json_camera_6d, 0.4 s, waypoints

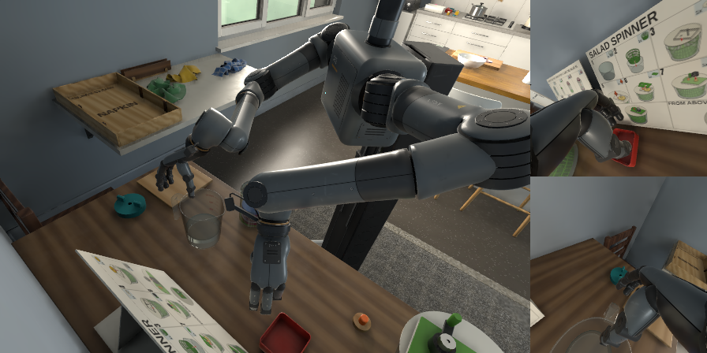R -246 35 818, -8 91 41, -92 -22 33, 78, tips 17 -1 124, 28 94 125, 6 94 125, -17 94 121. L -13 238 608, -10 75 66, -2 -66 75, 38, tips 16 -19 124, 26 -74 124, 6 -74 125, -13 -40 66. Base. Camera 747, 10 -75 -65
{"right": {"position": [-0.246, 0.035, 0.818], "rotation": [-0.392, 0.348, -0.852, -0.917, -0.224, 0.330], "gripper": 0.078, "thumb": [0.017, -0.001, 0.124], "index": [0.028, 0.094, 0.125], "middle": [0.006, 0.094, 0.125], "ring": [-0.017, 0.094, 0.121]}, "left": {"position": [-0.013, 0.238, 0.608], "rotation": [-0.995, -0.063, -0.075, -0.015, -0.661, 0.750], "gripper": 0.038, "thumb": [0.016, -0.019, 0.124], "index": [0.026, -0.074, 0.124], "middle": [0.006, -0.074, 0.125], "ring": [-0.013, -0.040, 0.066]}, "base": [0.000, 0.000, 0.000]}

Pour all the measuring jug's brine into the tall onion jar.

{"right": {"position": [-0.250, 0.068, 0.847], "rotation": [-0.387, 0.349, -0.853, -0.919, -0.221, 0.327], "gripper": 0.078, "thumb": [0.017, -0.001, 0.124], "index": [0.028, 0.094, 0.125], "middle": [0.006, 0.095, 0.125], "ring": [-0.017, 0.094, 0.121]}, "left": {"position": [-0.013, 0.238, 0.608], "rotation": [-0.995, -0.063, -0.075, -0.015, -0.661, 0.750], "gripper": 0.038, "thumb": [0.017, -0.019, 0.124], "index": [0.026, -0.073, 0.124], "middle": [0.006, -0.074, 0.124], "ring": [-0.013, -0.040, 0.066]}, "base": [0.000, 0.000, 0.000]}
